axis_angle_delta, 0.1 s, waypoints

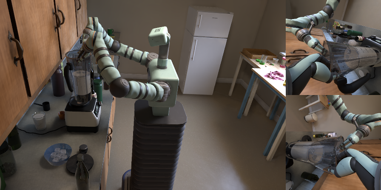R 512 0 562, 56 11 -82, -20 98 0, 0, tips 12 36 103, 17 47 104, 6 46 104. L 487 138 562, 56 10 -82, -19 98 -1, 0, tips 13 -34 104, 18 -43 105, 4 -45 105. Base. Camera 212 1310 1036, -7 -86 -50, -100 4 7

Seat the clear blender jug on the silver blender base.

right position: -0.2 0.0 0.3; rotation: -0.27 -0.66 -0.70 0.3; gripper: 0.0; thumb: 0.1 3.2 -2.1; index: -0.1 -2.3 -1.3; middle: -0.2 -1.0 -0.5
left position: -0.2 0.0 0.3; rotation: 0.58 -0.47 0.66 0.2; thumb: 0.5 -3.6 -2.4; index: -0.3 2.5 -1.5; middle: 0.1 1.4 -0.9
base: 0.0 0.0 0.0
